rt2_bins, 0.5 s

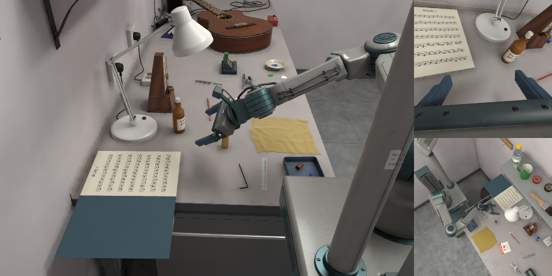R 439 416 139, 39 67 -63, 92 -21 34, 110. Camera -464 377 756, 81 3 -59, 4 -100 1

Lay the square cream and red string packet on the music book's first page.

0 195 111 123 137 140 57 0
